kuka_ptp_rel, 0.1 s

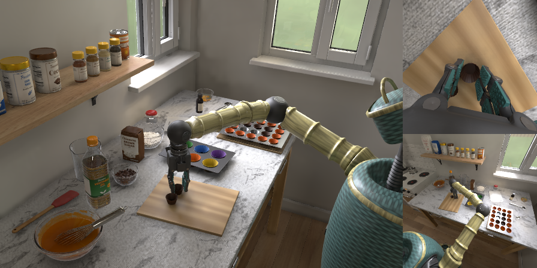R joints 105 10 88 85 104 92 -66, 733 174 49, 0 1 -100, -63 -77 0, 36. Torso joints 435. Base. Camera 18 1096 913, 49 -73 -48, -82 -57 4

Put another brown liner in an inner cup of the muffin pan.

PTP_REL {A1 0.77, A2 -0.09, A3 0.44, A4 -0.43, A5 0.69, A6 0.73, A7 -0.18}
GRIP(32.5)
